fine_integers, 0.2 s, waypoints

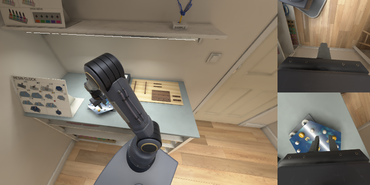R 474 -219 82, 3 0 -100, 6 100 0, 28. L 171 380 251, 1 0 -100, -48 88 0, 0. Base. Head -54 49. Camera 18 -63 687, 39 -53 -75, -81 -59 0
47431,-21852,8228,865,31140,-51,2792,17140,38046,25124,-7764,30384,-50,0,0,0,0,-9372,8474

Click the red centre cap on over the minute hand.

46817,-21444,8007,866,31427,25,2848,17139,38039,25128,-7760,30373,-34,0,1,-2,-2,-9348,8474
